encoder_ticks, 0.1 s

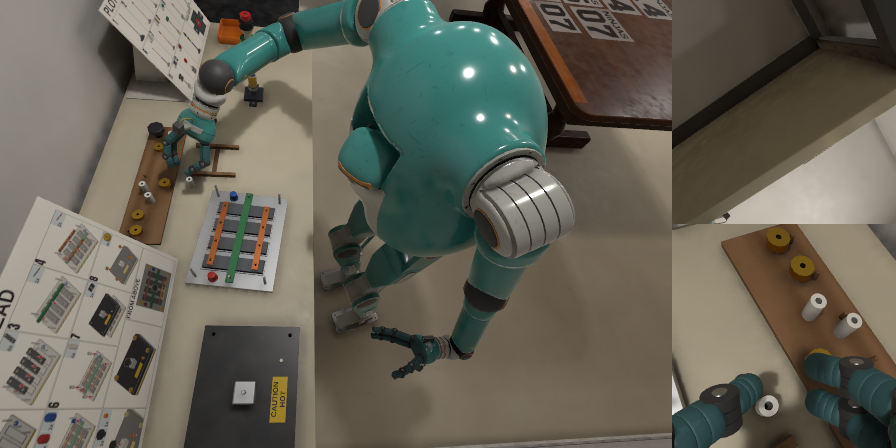R joints 34 55 -28 116 -133 65 -91, 509 -209 850, 54 29 -79, 70 -67 23, 23, tips 0 -21 146, 12 20 146, -12 20 147. L joints -11 5 36 24 -42 104 -107, 102 323 610, 97 -19 14, 7 81 58, 126, tips 0 75 145, 12 -74 147, -12 -74 147. Torso joints 470. Base. Camera 381 390 1544, -24 -44 -86, -95 29 12
2434,2670,1726,3367,530,2789,1011,23,0,-21,146,12,20,146,-12,20,147,1921,2100,2455,2326,1572,3228,826,126,0,75,145,12,-74,147,-12,-74,147,470,0,0,2048

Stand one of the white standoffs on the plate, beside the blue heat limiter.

2524,2656,1691,3316,595,2907,1007,24,0,-21,146,12,19,146,-12,20,146,1921,2099,2455,2328,1573,3227,827,126,0,75,145,12,-74,147,-12,-74,147,470,0,0,2048
